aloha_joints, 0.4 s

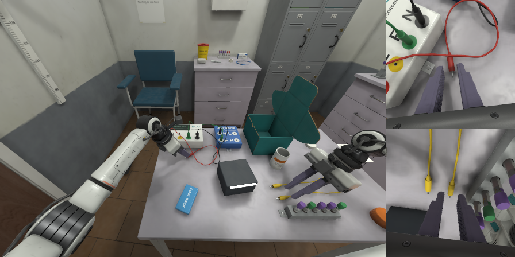R joints 83 102 -107 105 -65 66 87, 291 -432 54, 5 46 -89, -100 10 0, 24. L joints 52 -4 -43 60 -134 76 -31, 577 -99 43, 17 -47 -87, -94 -33 0, 24. Torso joints 376. Base. Camera 152 -22 555, 74 -20 -65, -26 -96 0
[0.901, -0.071, -0.756, 1.047, -2.331, 1.330, -0.538, 0.19, 1.452, 1.786, -1.861, 1.833, -1.127, 1.146, 1.515, 0.18, 0.376, 0.000, 0.000, 0.000]

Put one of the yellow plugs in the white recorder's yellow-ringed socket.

[0.896, -0.111, -0.776, 0.947, -2.347, 1.248, -0.553, 0.19, 1.394, 1.721, -1.937, 1.799, -1.108, 1.016, 1.469, 0.18, 0.376, 0.000, 0.000, 0.000]
